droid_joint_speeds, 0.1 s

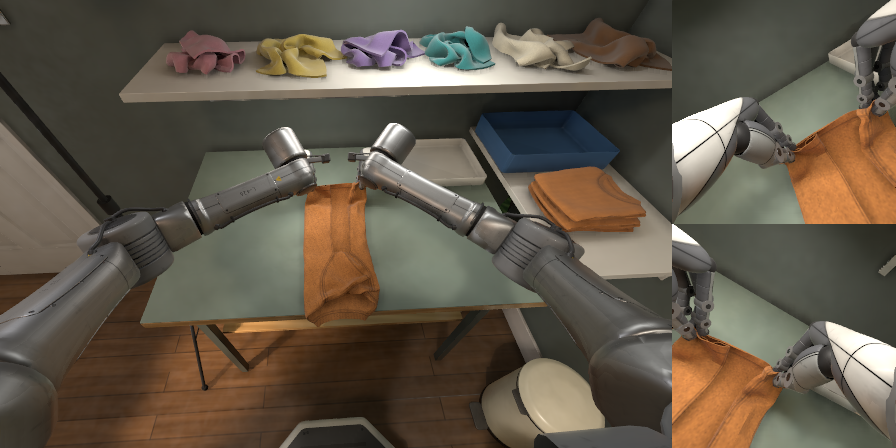R joints 49 29 -49 82 29 -66 57, 778 -121 866, 0 14 -99, 100 -1 0, 0, tips 17 41 136, 26 54 136, 7 55 136, -11 51 131. L joints 57 24 -60 77 30 -63 67, 779 30 865, 0 -14 -99, -100 1 0, 0, tips 17 -42 136, 26 -54 136, 7 -56 137, -11 -51 131. Torso joints 749. Base. Camera 136 -5 1443, 64 -4 -76, -6 -100 0

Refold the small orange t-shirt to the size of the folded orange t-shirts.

[-0.15, 0.15, 0.07, 0.59, -0.17, -0.31, 0.20, 1.00, 0.000, 0.020, 0.000, 0.000, 0.000, 0.000, 0.000, 0.000, 0.000, 0.000, 0.000, 0.000, -0.11, 0.14, 0.06, 0.61, -0.24, -0.44, 0.29, 1.00, -0.002, -0.015, 0.000, 0.000, 0.000, 0.000, 0.000, 0.000, 0.000, 0.000, 0.000, 0.000, 0.000, 0.000, 0.000, 0.00]
